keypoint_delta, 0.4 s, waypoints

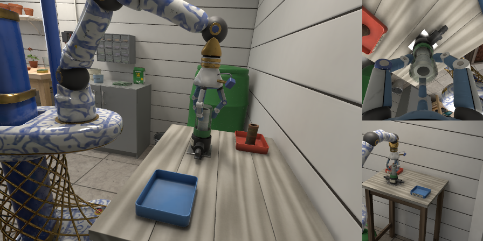R 90 177 601, 0 100 0, -100 0 -7, 47, tips 0 -30 146, 28 16 146, -27 16 146. Camera 1150, 2 32 95, 100 -7 0

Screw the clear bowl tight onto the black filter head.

R498498500505499502496499496t500498500i501501500m498501501
